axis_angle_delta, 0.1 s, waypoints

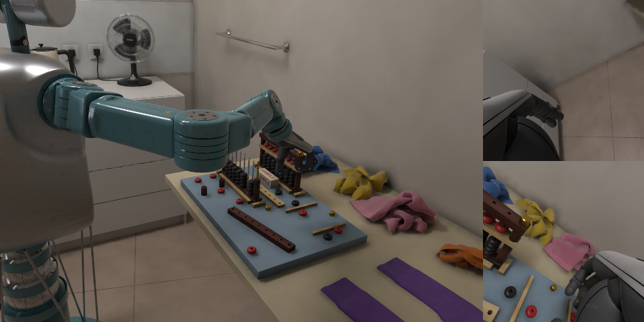R 485 -533 949, 0 1 -100, 80 -60 0, 21, tips 17 22 106, 17 72 107, 6 44 74. L 317 345 825, -14 -1 -99, -99 0 14, 96, tips 15 12 123, 21 -106 124, 4 -106 125. Base. Camera -330 -959 1385, 74 54 -40, 61 -79 4

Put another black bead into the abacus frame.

right position: -0.2 -3.3 -0.5; rotation: -0.10 -0.04 0.99 2.9; gripper: 2.1; thumb: 0.0 0.0 0.0; index: 0.0 0.1 0.0; middle: 0.0 0.0 0.0
left position: 0.0 0.0 0.0
base: 0.0 0.0 0.0
